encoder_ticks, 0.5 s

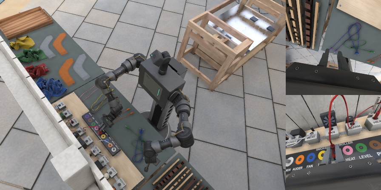R joints 92 1 -128 99 -59 -60 8, 618 -63 96, 83 3 -56, 3 -100 0, 12. L joints 124 42 -139 91 -80 39 -45, 465 429 242, -33 -6 -94, 17 -98 0, 27. Torso joints 775. Base. Camera 923 640 1745, -41 -38 -83, -77 63 9
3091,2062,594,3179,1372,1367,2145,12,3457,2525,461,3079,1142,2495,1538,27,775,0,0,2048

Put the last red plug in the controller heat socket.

3051,2078,617,3157,1397,1341,2084,0,3457,2525,461,3078,1141,2496,1536,27,774,0,0,2048
